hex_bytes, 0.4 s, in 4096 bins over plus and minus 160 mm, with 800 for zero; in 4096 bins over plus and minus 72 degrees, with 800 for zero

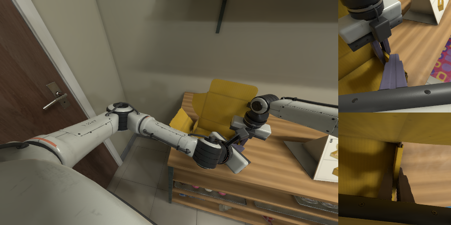R 325 491 312, 0 100 1, 88 0 -47, 9. L 288 415 253, 74 55 38, 46 0 -89, 0. Base. Head 28 41. Camera 1342, 0 66 75, 100 0 0

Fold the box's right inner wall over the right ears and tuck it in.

8097FD8278077FA7FFD08739807868800800800FFF800800800800800
